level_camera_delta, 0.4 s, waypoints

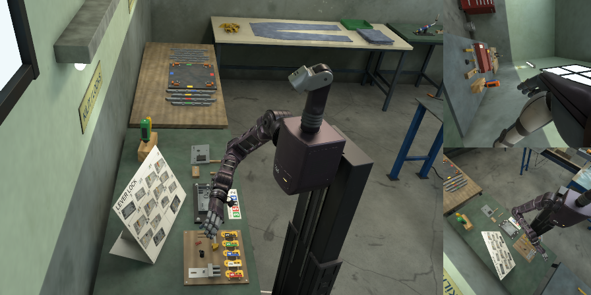R 18 1008 919, -55 62 -56, 33 -45 -83, 81, tips 13 -10 103, 18 89 104, 3 90 105, -11 90 102, -24 88 86. Base. Camera 1270, 4 58 81, 100 -7 0

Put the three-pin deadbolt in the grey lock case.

R564584566527504462500t500500500r500500500
